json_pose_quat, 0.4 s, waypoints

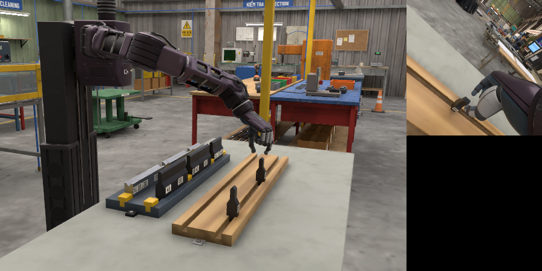R 597 -274 119, -1 1 -100, 96 -28 -1, 13, tips 12 21 104, 12 58 105, 6 37 62, -9 34 55, -18 33 50. Base. Camera 542 -1367 404, -10 97 -22, 99 11 2
{"arm": {"position": [0.597, -0.274, 0.119], "rotation": [0.005, -0.801, -0.599, 0.003], "gripper": 0.013, "thumb": [0.012, 0.021, 0.104], "index": [0.012, 0.058, 0.105], "middle": [0.006, 0.037, 0.062], "ring": [-0.009, 0.034, 0.055], "little": [-0.018, 0.033, 0.050]}, "base": [0.000, 0.000, 0.000]}

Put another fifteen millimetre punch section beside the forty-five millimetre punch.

{"arm": {"position": [0.603, -0.276, 0.116], "rotation": [0.003, -0.801, -0.598, 0.001], "index": [0.013, 0.057, 0.105], "middle": [0.006, 0.036, 0.062], "little": [-0.017, 0.033, 0.050]}}
